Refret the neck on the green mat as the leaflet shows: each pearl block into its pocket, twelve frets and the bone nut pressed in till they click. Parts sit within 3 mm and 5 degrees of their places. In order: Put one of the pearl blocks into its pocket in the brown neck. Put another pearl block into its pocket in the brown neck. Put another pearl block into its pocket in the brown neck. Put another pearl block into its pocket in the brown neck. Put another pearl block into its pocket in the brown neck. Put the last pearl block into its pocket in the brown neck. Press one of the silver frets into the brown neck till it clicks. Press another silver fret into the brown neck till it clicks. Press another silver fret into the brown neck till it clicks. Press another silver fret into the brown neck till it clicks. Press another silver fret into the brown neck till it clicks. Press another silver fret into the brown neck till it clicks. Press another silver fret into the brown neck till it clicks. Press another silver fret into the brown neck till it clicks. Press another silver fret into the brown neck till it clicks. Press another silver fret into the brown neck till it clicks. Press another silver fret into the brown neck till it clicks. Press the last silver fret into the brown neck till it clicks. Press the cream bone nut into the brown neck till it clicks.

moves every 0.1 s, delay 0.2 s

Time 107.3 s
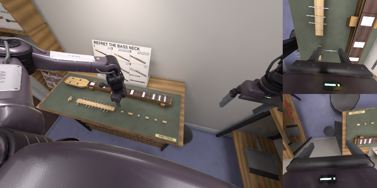C555 R594598298500600500404500527110e612503228 L469652341499600500526500597059e410549314 E516554

L547499517
L543499516
L538499514e543501507
L530501512
L521502509
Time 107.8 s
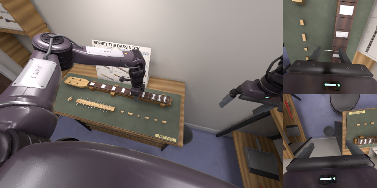C555 R594598298500600500404500527110e611503228 L495652350500600500525500597059e434551323 E516554

L512503504
L505502502
hold
L499500499
hold
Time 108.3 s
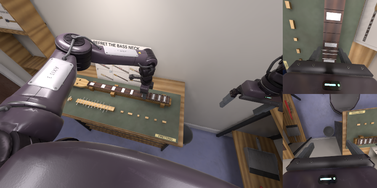C555 R594597298500600500404500527110e611503227 L506653355500600500525500597059e446552324 E516554

hold
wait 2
L498499500
L497499500
hold
hold
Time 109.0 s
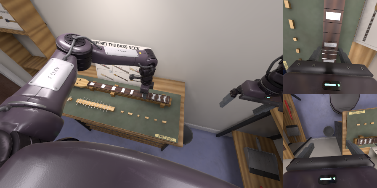C555 R594597298500600500404500527110e611503227 L507653355500600500526500597059e447552324 E516554

hold
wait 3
L498504499
L498507499
L498507499
L499505499
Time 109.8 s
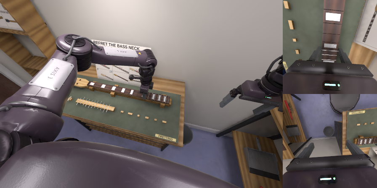C555 R594597298500600500404500527110e611503228 L506655355500600500525500597059e446553324 E516554

L500502499
L501500498
L500500499
L499501499
L499502499
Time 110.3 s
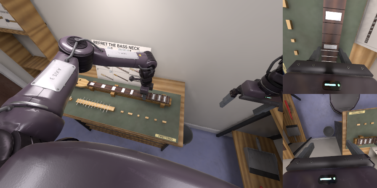C555 R594597298500600500404500527110e611503228 L506656355500600500525500597059e447554324 E516554

L499503499
L499506499
L499509499
hold
hold
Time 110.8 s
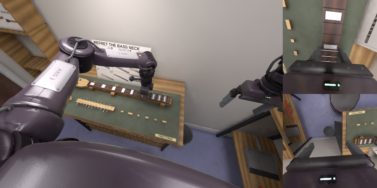C555 R594597298500600500404500527110e611503228 L506657356500600501525499597060e447554324 E516554

hold
hold
L498506498
hold
hold
hold
